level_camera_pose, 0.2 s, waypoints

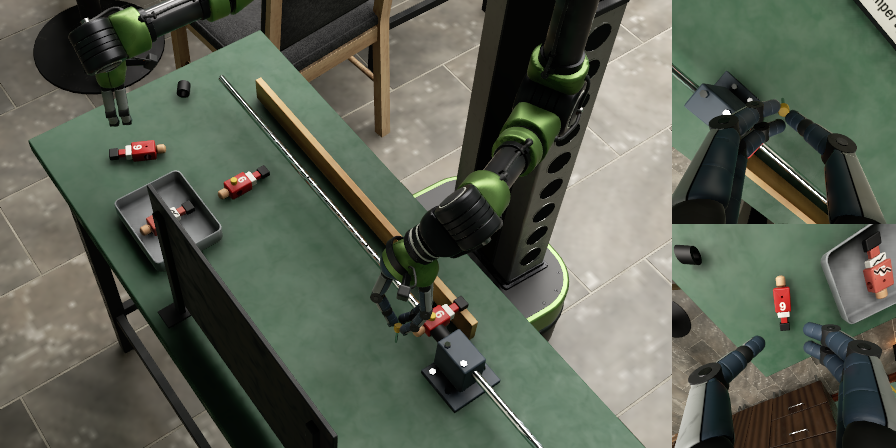R -388 1383 1227, 0 100 0, 15 0 -99, 42, tips 0 -30 145, 12 29 147, -12 29 147. L 112 1392 785, -10 94 -33, -96 0 29, 2, tips 0 10 146, 12 -12 147, -12 -5 145. Base. Camera 1530, 1 82 57, 100 -1 0
R403846557500600500515500401042t500500500i500500500m500500500 L528848446490594467404500529002t500500500i500500500m500500500 B500500500

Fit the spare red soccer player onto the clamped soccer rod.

R403852557500600500515499401042 L528848446490594467404500529000t500496498i500509497
